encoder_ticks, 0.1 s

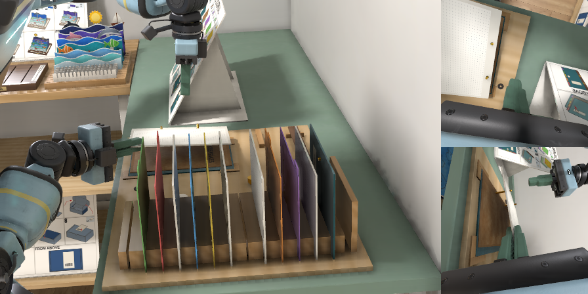R joints 33 1 -77 105 120 45 -33, 328 197 67, 78 61 -11, 4 13 99, 2. L joints 106 71 -83 112 88 -91 41, 435 379 119, -9 0 -100, 0 100 0, 0. Torso joints 372. Base. Camera 446 -1199 628, 4 92 -38, 100 -6 -5
2425,2057,1176,3243,3410,2557,1671,2,3258,2859,1109,3324,3046,1016,2511,0,372,0,0,2048

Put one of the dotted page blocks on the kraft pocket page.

2424,2056,1176,3234,3417,2559,1665,0,3258,2859,1109,3325,3046,1016,2511,0,372,0,0,2048
